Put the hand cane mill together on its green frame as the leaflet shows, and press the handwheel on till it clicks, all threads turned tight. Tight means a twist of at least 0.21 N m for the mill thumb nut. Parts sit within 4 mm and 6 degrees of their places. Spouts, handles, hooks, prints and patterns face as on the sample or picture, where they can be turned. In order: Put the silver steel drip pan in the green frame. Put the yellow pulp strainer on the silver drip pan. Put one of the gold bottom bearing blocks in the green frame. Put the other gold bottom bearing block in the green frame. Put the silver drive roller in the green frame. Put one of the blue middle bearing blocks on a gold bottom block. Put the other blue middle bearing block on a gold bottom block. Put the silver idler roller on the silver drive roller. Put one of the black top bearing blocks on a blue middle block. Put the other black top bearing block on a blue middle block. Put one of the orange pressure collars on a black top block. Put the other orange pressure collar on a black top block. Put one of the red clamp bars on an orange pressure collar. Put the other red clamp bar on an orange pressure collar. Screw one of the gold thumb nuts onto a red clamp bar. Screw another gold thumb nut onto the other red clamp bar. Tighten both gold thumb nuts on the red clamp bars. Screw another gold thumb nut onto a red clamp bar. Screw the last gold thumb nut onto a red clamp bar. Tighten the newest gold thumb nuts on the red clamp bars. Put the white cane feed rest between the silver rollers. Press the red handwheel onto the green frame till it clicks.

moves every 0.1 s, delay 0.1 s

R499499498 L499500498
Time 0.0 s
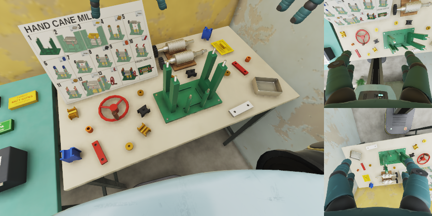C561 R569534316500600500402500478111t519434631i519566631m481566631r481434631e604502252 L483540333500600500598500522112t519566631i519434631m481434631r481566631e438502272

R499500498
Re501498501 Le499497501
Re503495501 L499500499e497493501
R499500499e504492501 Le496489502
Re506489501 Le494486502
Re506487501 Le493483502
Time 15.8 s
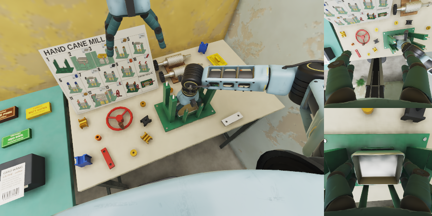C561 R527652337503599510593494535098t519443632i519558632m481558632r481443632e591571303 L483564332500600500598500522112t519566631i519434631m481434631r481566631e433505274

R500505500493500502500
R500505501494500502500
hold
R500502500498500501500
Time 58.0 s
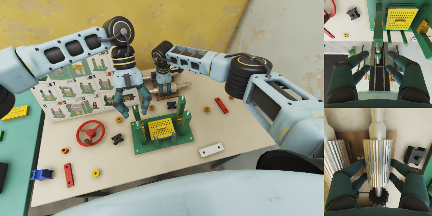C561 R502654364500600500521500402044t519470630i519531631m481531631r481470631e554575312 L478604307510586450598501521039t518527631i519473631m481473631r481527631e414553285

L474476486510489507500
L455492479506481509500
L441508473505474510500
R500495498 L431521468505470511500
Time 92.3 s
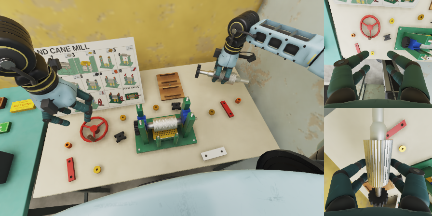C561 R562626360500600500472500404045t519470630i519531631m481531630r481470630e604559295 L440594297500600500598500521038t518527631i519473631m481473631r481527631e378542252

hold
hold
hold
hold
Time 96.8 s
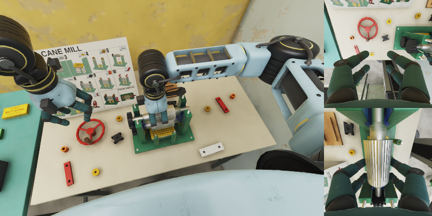C561 R495621310501600500522500402045t519470630i519531631m481531630r481470630e571564313 L441594297500600500598500521038t518527631i519473631m481473631r481527631e379541252

R501504499
hold
hold
hold
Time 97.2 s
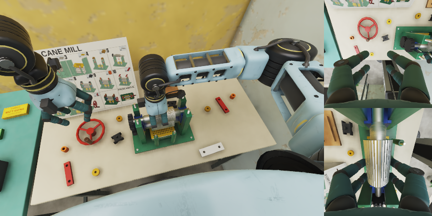C561 R495624310501600500522500402045t519470630i519531631m481531630r481470630e571565313 L441594297500600500598500521038t518527631i519473631m481473631r481527631e379541252

R500499498t500520494i500466487m500466487r500533488 L502503499500495500500t500501500i500499500m500499500r500501500
Rt500507499i500488498m500488498r500512498 L503509500500488500500
R500498499t500499500i500501500m500501500r500499500 L506519501500476500500
R501496499t500497500i500503500m500503500r500497500 L508528502500465500500
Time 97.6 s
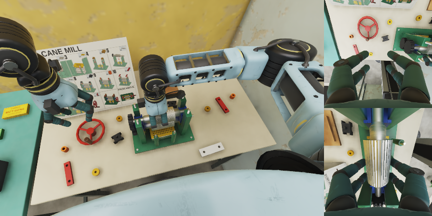C561 R495624310501600500522500402046t519469630i519532631m481531631r481469631e571565313 L441596297500600500596500528039t518528631i519473631m481472631r481528631e379542252

R501490499t500496500i500505500m500505500r500496500 L510538503500452500500
R501482499t500495500i500505500m500505500r500495500 L512546505501443500500
R501466499 L513550505501438501500
R501450500t500505500i500495500m500495500r500505500 L514552505501436501500e510519518
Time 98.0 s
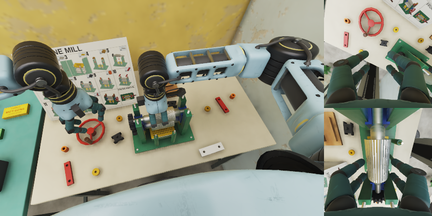C561 R495621310501600500522500402055t519465630i519536631m481536631r481465631e571564314 L444606299500600500574500567039t518528631i519472631m481472631r481528631e381546256

R503437505500501500500t500505500i500495500m500495500r500505500 L514552505501435500500e512520518
R507435512500502500500t500505500i500495500m500495500r500505500 L514552505501435500500
R517449530500504500500t500504500i500495500m500495500r500505500 L513552505501437500500
R526470548500506500500t500500501i500499500m500499500r500501500 L513552505500441500500
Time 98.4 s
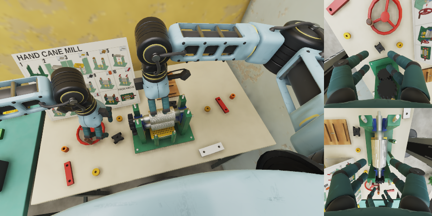C561 R496601313501600501520500402048t519468630i519533631m481532631r481468631e571557315 L449626301500600500501500600039t518528631i519472631m481472631r481528631e384553262

R533497561500507500500t500507499i500488498m500488498r500512498 L511549504501454500500
R535519564500507500500t500502500i500497500m500497500r500502500 L508544502501467500500
R532541558500507500500t500511497i500483496m500483496r500517496 L504534500501482500500
R526558547501506500500t500499501i500502501m500503501r500497501 L502523499
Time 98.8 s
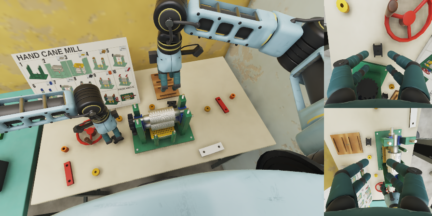C561 R505598329500600500514500401036t519473630i519526630m481526630r481475630e578554313 L452640303500600500455500589039t518528631i519472631m481472631r481528631e389562266

R519571533501504500500i500504501 L501513499
R513579522m500508502 L500506499500499500500
R509580512501501500500
R505576506
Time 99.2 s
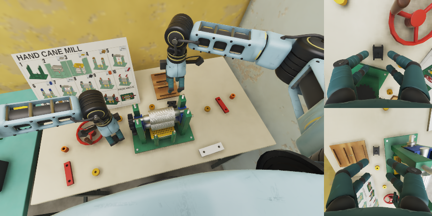C561 R512622343500600499508499400038t519472631i519527631m481527631r481473631e581562311 L452647303500600500448500586039t518528631i519472631m481472631r481528631e390565266

R503563501
R501548499e492516498
R501533498
R500522498
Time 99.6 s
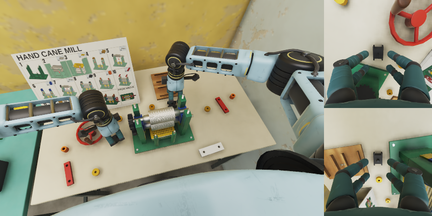C561 R513641344500600499508499400039t519472631i519528631m481528631r481472631e579570309 L452647303500600500448500585039t518528631i519472631m481472631r481528631e390565266

R500513498
L500499499
hold
hold
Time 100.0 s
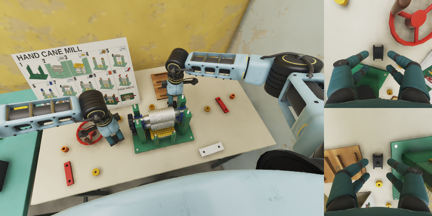C561 R513647344500600500508500400039t519472631i519528631m481528631r481472631e578572309 L452647303500600500448500586039t518528631i519472631m481472631r481528631e390565266

hold
hold
hold
L501500500
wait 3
L500506499
L500513499
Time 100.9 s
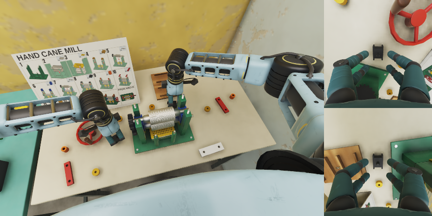C561 R513647344500600500508500400039t519472631i519528631m481528631r481472631e578572309 L452647303500600500448500586039t518528631i519472631m481472631r481528631e390565267

L500521499
L500524499t500495500i500504500m500504500r500495500
L500522499
L500516499t500495500
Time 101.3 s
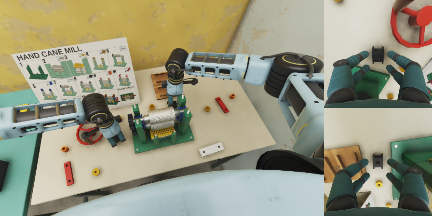C561 R513647344500600500508500400039t519472631i519528631m481528631r481472631e578572309 L452653303500600500448500586038t518527631i519473631m481473631r481527631e391568267

L500509499t500495500i500504500m500504500r500496500
Lt500496500r500496500
Li500504500m500504500r500496500
Lt500499500i500500501m500500501r500499500
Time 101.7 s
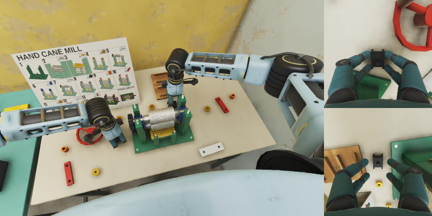C561 R513647344500600500508500400039t519472631i519528631m481528631r481472631e578572309 L452657303500600500448500585028t518521631i519477631m481477631r481522631e392570267

Lt500496499i500505499m500505499r500495499
L500499499t500492497i500510497m500510497r500490497
L500494499t500491497i500514496m500513496r500487496e499495501
L500485499r500488496e497490501
L500468499r500489496
L501451499500501500500i500513496
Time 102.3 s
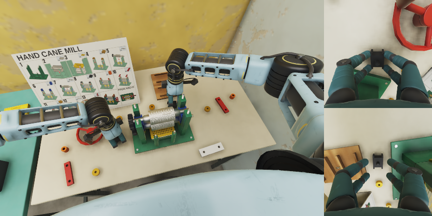C561 R513647344500600500508500400039t519472631i519528631m481528631r481472631e578572309 L452655303500600500448500586025t518519631i519478631m481478631r481520631e392569267

L503434500500505500500
L506423500500511500500
L510418501500521500500
L516418501500532500500e503462509
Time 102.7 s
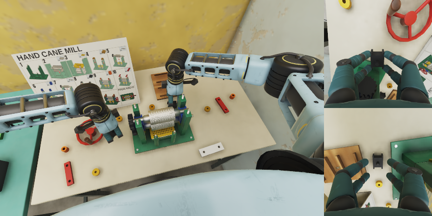C561 R513647344500600500508500400039t519472631i519528631m481528631r481472631e578572309 L453637303500600500452500588025t518519631i519478631m481478631r481520630e389561266

L521426502500542500500
L525437502500550500500
L527449503499554500500
L528459503499556500500
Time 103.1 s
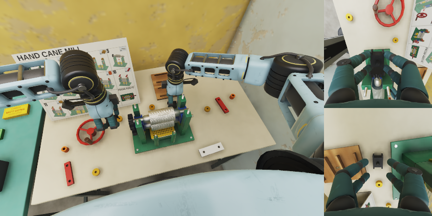C561 R513647344500600500508500400039t519472631i519528631m481528631r481472631e578572309 L459612304500600501492499600025t518519631i519478631m481478631r481520630e390550269

L528467503500556500500
L528473503500556500500
L528477503500556500500
L527481503500555500500
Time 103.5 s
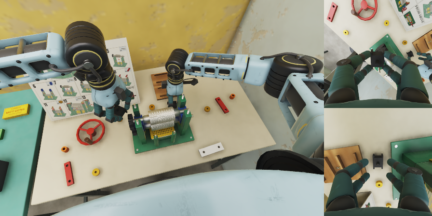C561 R513647344500600500508500400039t519472631i519528631m481528631r481472631e578572309 L468600305500600500553500585025t518519631i519478631m481478631r481520630e397545275

L526490502500553500500
L524500502500549499500
L518511501500536499500
L510517500501522499500
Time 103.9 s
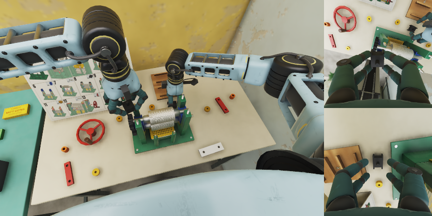C561 R513647344500600500508500400039t519472631i519528631m481528631r481472631e578572309 L476596306500600500592500540025t518519631i519478631m481478631r481520630e404544281

L504515499
L501510499
L500505499500501500500
hold
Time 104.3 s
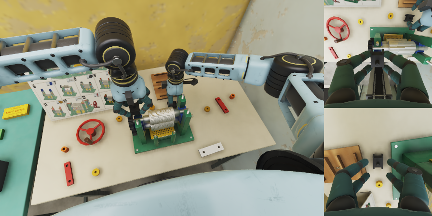C561 R513647344500600500508500400039t519472631i519528631m481528631r481472631e578572309 L479601306500600500598500521025t518519631i519478631m481478631r481520630e406546282

L500501499500500500500
hold
hold
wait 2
L499506498500501501500
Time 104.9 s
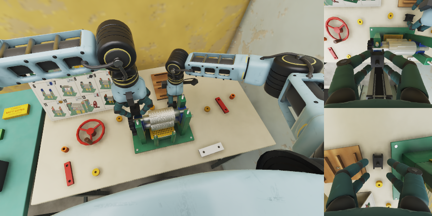C561 R513647344500600500508500400039t519472631i519528631m481528631r481472631e578572309 L479602307500600500598500521025t518519631i519478631m481478631r481520630e407547282

L499513497500501502500
L499518497
L499518498
L500517499e501505501
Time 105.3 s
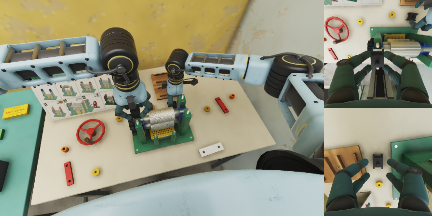C561 R513647344500600500508500400039t519472631i519528631m481528631r481472631e578572309 L479606306499600500598501520025t518519631i519478631m481478631r481520630e407548282

L500518499e502504501
L500519499e500506500
L500520498500500501500
L500517499499500505500
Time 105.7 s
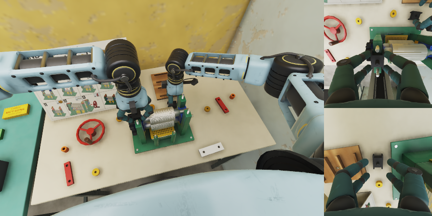C561 R513647344500600500508500400039t519472631i519528631m481528631r481472631e578572309 L479612306498600500598502520025t518519631i519478631m481478631r481520630e407550283

L501512499498500510500t500494498i500514495m500513496r500490497
L502508499497500515500
L502506499496500520500
L502505499495500522500
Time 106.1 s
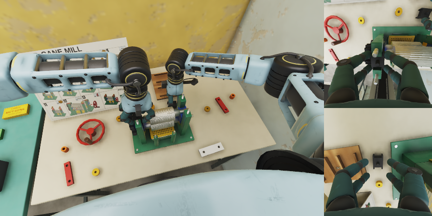C561 R513647344500600500508500400039t519472631i519528631m481528631r481472631e578572309 L479616306487599497597513520025t518520631i519479630m481479631r481520631e412551285

L502505500495501523500
L502505499495500522500e545495512
Re498499501 L501505499496500519500e541490508
L500503499498500513500
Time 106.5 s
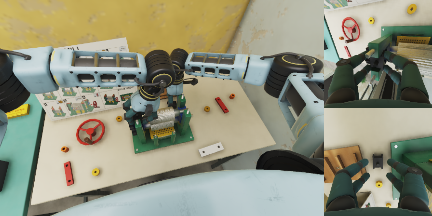C561 R513647344500600500508500400039t519472631i519528631m481528631r481472631e578572309 L479618306463593492591538518026t518519630i519477631m481477631r481519630e426550290

hold
hold
Lt500495500i500517494m500516494r500491498
Lt500494499i500511497m500510497r500490497
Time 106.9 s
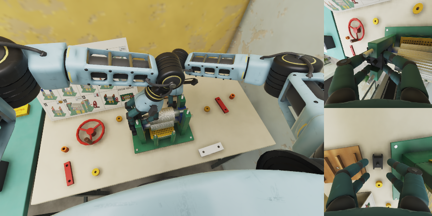C561 R513647344500600500508500400039t519472631i519528631m481528631r481472631e578572309 L479618307456589491588545518023t518518630i519479630m481480631r481519630e433547291

hold
R499503499 Lt500497499i500505499m500505499r500494499
R498510499 Lt500501500i500501500m500501500r500501500
R497519499 L498501498t500503500i500498500m500498500r500503500
R498527499 Lt500505500i500496500m500496500r500504500
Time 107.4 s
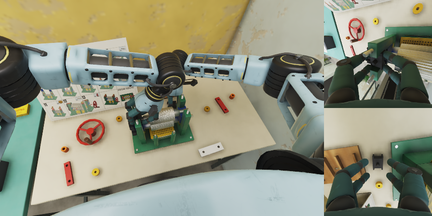C561 R512648344500600500508500400039t519472631i519528631m481528631r481472631e577572309 L479618307456589491587545518024t518518630i519478631m481479631r481519630e433547291

R498528499t500505500i500495500m500495500r500505500 L498497498t500505500r500504500
R499522499 L498491498e498491499
R500514499t500505500i500495500m500495500r500505500 L498479498501500495500t500504501i500500499r500502500e490478497
Rt500505500i500495500m500495500r500505500 L498466498502500488500t500503501e475471493
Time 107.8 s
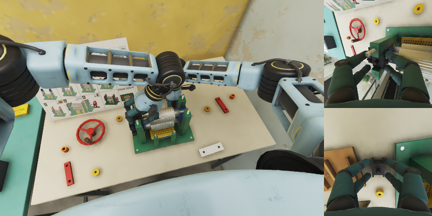C561 R512657344500600500508500400031t519476631i519524631m481524631r481476631e575576308 L479616306456589491587545518032t518523630i519474631m481475631r481524630e433546290

Rt500502500i500498500m500498500r500502500 L496457498503500484500t500500501i500504500m500505499r500497500
Rt500507498i500490497m500490497r500510497 L492454497503499486500t500492498i500513497m500515496r500487497
Rt500512495i500481493m500481493r500519493 L481461495501497488500t500498500i500502500m500503499r500498500
R499500499t500516494i500476490m500476490r500524490 L466474491500493490500t500493498i500510497m500510497r500490497
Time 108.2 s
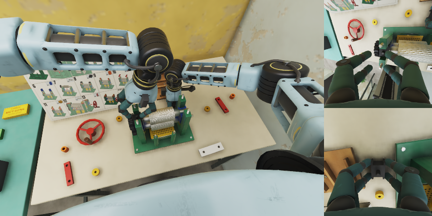C561 R512658344500600500508500400026t519479631i519521631m481521631r481479631e575576309 L478603306470595494593530519023t518520630i519481629m481482629r481518629e424537288

R499497499 L450493488498490490500t500503502i500495502m500494502r500506502
R499491499t500514495r500522491 L438513484497487489500t500503501m500494502r500505502
R499479499 L431528483496486488500
R499464499 L429536482496485488500
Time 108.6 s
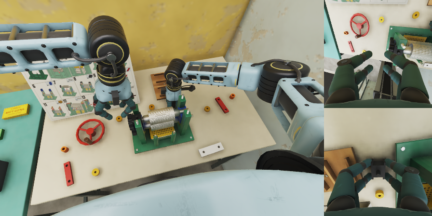C561 R512657344500600500508500400024t519480630i519521631m481520630r481480630e575576308 L462601303484598490594519530026t518522631i519479630m481480630r481521631e405536280

R500447498 L430538482495485489500
R501433498 L431539481495485489500r500501500e451521438
R501425497500498500500 L431539482494486490500
R501420496500494500500 L431539482494486490500
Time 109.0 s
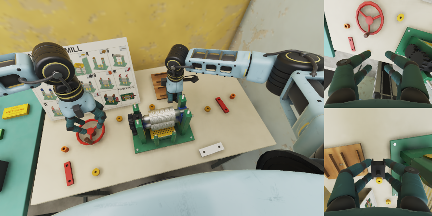C561 R512639344500600500508501400024t519480630i519521630m481520630r481480630e579570309 L440613298500599483589508544029t518523631i519477631m481477631r481523631e384544261

R502419491500487499500e509468503 L431539482493486490500
R504420486499477499500e509466502 L431540482493486490500
R506428479499466499500 L433542483493486491500
R508439474499457499500 L438546484494487492500
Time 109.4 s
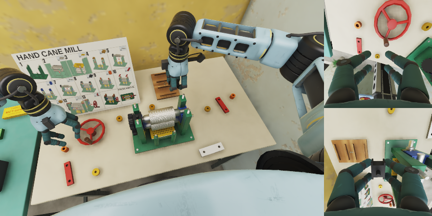C561 R513614341500600501524501403024t519480630i519521630m481520630r481480630e583560310 L417627293515596476582502558029t518523631i519477631m481477631r481523631e375550243

R509453471499452499500 L451547487495490494500
R510466469499449499500 L466545491496493496500
R510477469499448500500 L482538495
R510484469499447500500 L492528498
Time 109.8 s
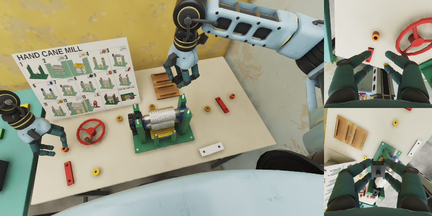C561 R515598332500600501570501429024t519480630i519521630m481520630r481480630e588553309 L402642289526593472575499567029t518523631i519477631m481477631r481523631e374555237

R510489469499447500500 L498517499
R510493468499447499500
R510501470499450499500
R508511473499454500500
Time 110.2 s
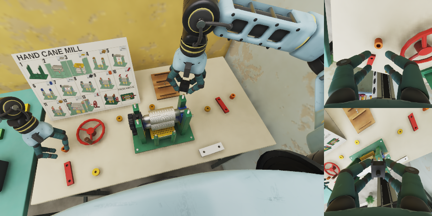C561 R518595322500600501598500481024t519480630i519521630m481520630r481480630e592552307 L400648288526592472574500567029t518523631i519477631m481477631r481523631e374557239

R506517479499465500500e509504494
R504519487500478500500
R503517493
R502512497500496500500
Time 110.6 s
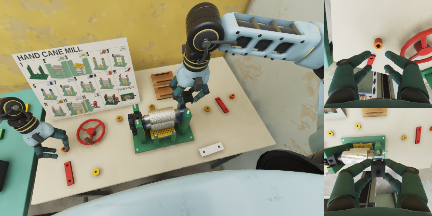C561 R520601316500600501598500519024t519480630i519521630m481520630r481480630e595554305 L400648289525593472574500567029t518523631i519477631m481477631r481523631e374557239

hold
R501503499
hold
hold
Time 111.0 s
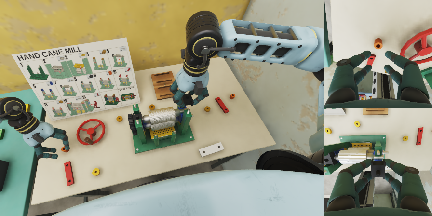C561 R520603316500600500598500521024t519480630i519521630m481520630r481480630e595555304 L400648289525593472574500567029t518523631i519477631m481477631r481523631e374557239

hold
R501507499499499499500
R501513500
R501518500499499499500
R501519500
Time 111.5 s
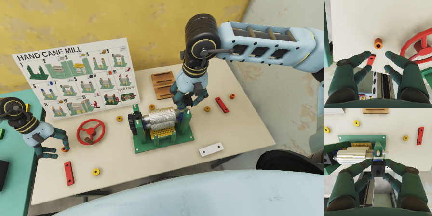C561 R520605316501600500598499522024t519480630i519521630m481520630r481480630e595556305 L400648289525593472574500567029t518523631i519477631m481477631r481523631e374557239

R501520499
R501521499
R501525499
R501528498
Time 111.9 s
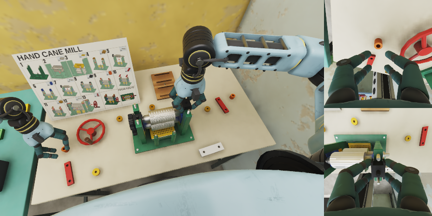C561 R520611316502600499598499522024t519480630i519521630m481520630r481480630e595558304 L400648289525593472574500567029t518523631i519477631m481477631r481523631e374557239

R500525499
R501518499
R501510499
R501504499
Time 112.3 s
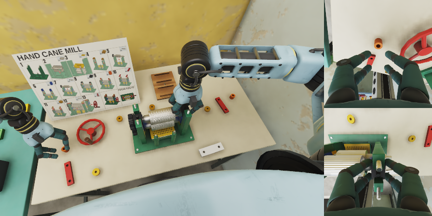C561 R520620316502600499598499522024t519480630i519521630m481520630r481480630e595562304 L400648289525593472574500567029t518523631i519477631m481477631r481523631e374557239

hold
hold
R501501499t500510497i500482494m500482494r500517494 L502505499
R501500499t500503499i500494498m500494498r500506498 L502511499
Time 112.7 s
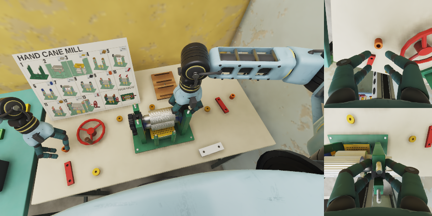C561 R520621316501600499598499522024t519480630i519521630m481520630r481480630e595562304 L400648289525593472574500567029t518523631i519477631m481477631r481523631e374557240

Rt500499500i500501500m500501500r500499500 L502518498
R501498499t500497500i500503500m500503500r500497500 L502521499t500496500i500505500m500505500r500495500
R501492499t500496500i500504500m500504500r500496500 L502518499
R501483499 L502514499t500496500r500495500
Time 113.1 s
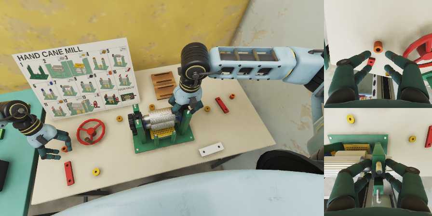C561 R520621316501600499598499522027t519479630i519522631m481522631r481478630e595562304 L401652289525593472574500567029t518523631i519477631m481477631r481523631e375559241

R501466499r500497500 Lt500496499i500507498m500507498r500493498
R502452500500501500500i500500501m500499500r500500501 Lt500487495i500520492m500520492r500480492
R508449503500505501500t500507498i500488497m500488497r500512497 Lt500497499i500506498m500506498r500494498
R516456508499510502500t500502500i500498500m500498500r500502500 Lt500491497i500513495m500510496r500489496
